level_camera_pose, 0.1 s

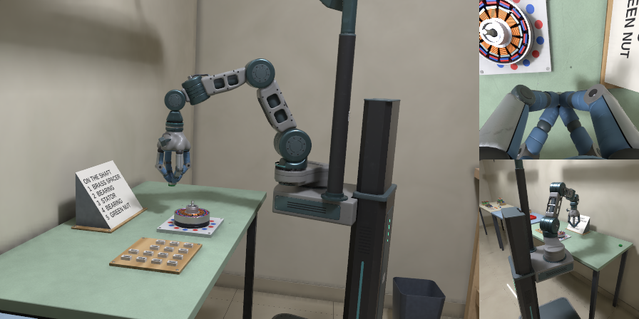R -210 325 1518, -1 100 1, -51 -1 86, 6, tips 0 -12 156, 12 0 155, 0 13 156, -13 0 155. Base. Camera 456, 1 16 99, 100 -5 0
R448581629499600501449499586006t500500500i500500500m500500500r500500500 B500500500

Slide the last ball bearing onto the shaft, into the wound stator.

R455581618500600501448499586000t500509495i488500493m500487492r512500493
